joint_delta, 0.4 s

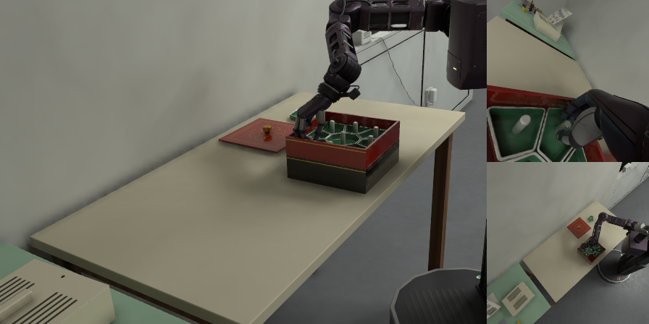R joints 94 13 -111 104 44 -62 93, 506 86 107, 6 5 -100, 96 28 7, 16, tips 12 25 105, 20 52 106, 5 54 106, -8 35 50, -18 34 46. Torso joints 648. Base. Camera 595 1521 673, 6 -92 -40, -100 -3 -8

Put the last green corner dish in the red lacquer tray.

R506500505503508497497503t501499500i500504500m500501500r500499505l500500504 B500500500
